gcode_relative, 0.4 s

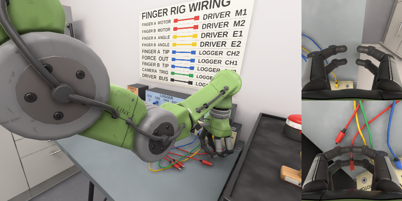R 577 -282 18, 0 0 -100, 55 84 0, 0, tips 18 -7 131, 18 6 131, -18 11 129, -18 -11 129. L 465 312 60, 0 0 -100, 1 100 0, 20, tips 18 18 131, 18 -18 130, -18 -19 131, -18 18 130. Base. Camera 86 -402 370, 73 61 -32, 65 -76 1

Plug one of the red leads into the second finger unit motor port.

T1 G91 G1 X-0.9 Y-3.3 Z73.5 A-0.1 B-0.2 C6.0 S0.0
T2 G91 G1 X0.0 Y0.0 Z0.0 A0.0 B0.0 C0.0 S19.9
